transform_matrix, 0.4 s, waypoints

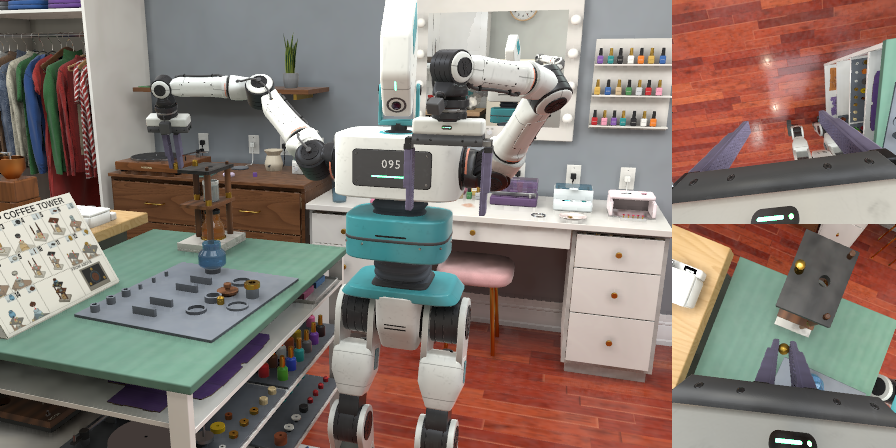R -83 -770 317, -28 -7 -96, -22 97 0, 19. L 497 195 375, 0 0 -100, 0 -100 0, 128. Base. Camera 1695 383 654, -92 -31 -25, -32 95 0
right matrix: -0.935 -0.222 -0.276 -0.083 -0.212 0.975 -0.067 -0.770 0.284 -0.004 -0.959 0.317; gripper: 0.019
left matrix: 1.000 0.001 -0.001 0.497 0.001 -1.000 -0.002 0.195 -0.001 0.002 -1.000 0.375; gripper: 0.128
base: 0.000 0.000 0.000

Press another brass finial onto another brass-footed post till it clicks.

right matrix: -0.951 0.097 -0.294 -0.227 0.093 0.995 0.026 -0.741 0.296 -0.003 -0.955 0.342; gripper: 0.000
left matrix: 1.000 0.001 0.000 0.497 0.001 -1.000 -0.001 0.195 0.000 0.001 -1.000 0.375
